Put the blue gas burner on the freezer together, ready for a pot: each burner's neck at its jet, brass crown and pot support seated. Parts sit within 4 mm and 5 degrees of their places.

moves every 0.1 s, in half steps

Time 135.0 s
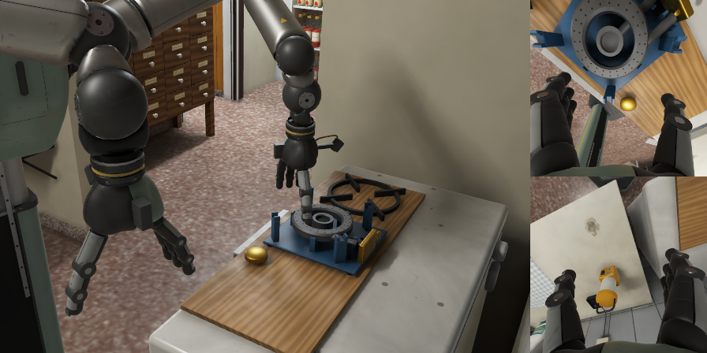C526 R458606387500600500574500567126t500425645i523574647m500574647r477574647e384516385 L516639502501600501525501403126t500573645i523428646m500428646r477428646e486527557

L414510449498452500500t500498500i500510500m500509500r500509500
L421524453498456500500i500505500r500505500
L433538461498462500500t500498500i500505500m500506500r500505500
L455544476498474500500t500494500i500504500r500504500
L477542489498484500500
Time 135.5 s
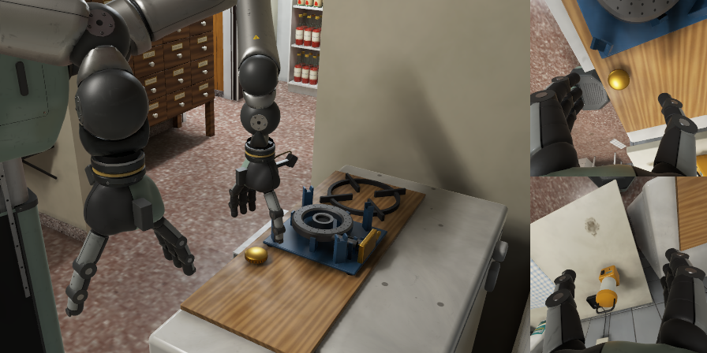C526 R458606387500600500574500567126t500425645i523574647m500574647r477574647e384516385 L498647491500600501559501419112t500569645i523439646m500439646r477438647e491531550

L493524496498492500500t500495500
L498506500t500496500m500501500
Lt500496500
Lt500497501i500503501m500503501r500503501
L496498499t500499500i500502500m500503500r500502500
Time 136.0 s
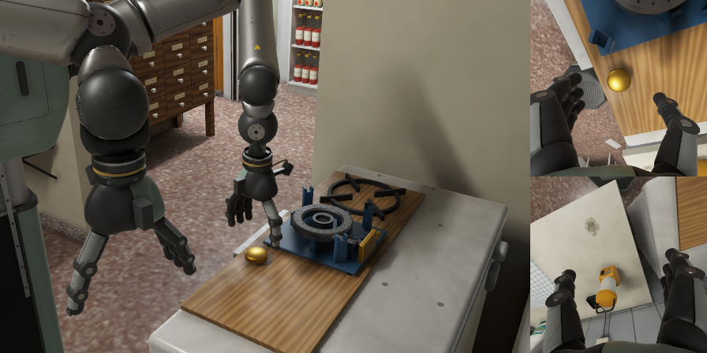C526 R459606388500600500574500567126t500425645i523574647m500574647r477574647e384516385 L497651491500600500561500421104t500562645i523441647m500440646r477440647e492533549

L496506499t500497500i500505500m500506500r500505500
L498516500t500493500i500508500m500508500r500507500
L498520500t500491500i500510500m500510500r500510500
L496520501t500490500i500511500m500511500r500511500
L496520501t500491500i500511500m500511500r500512500
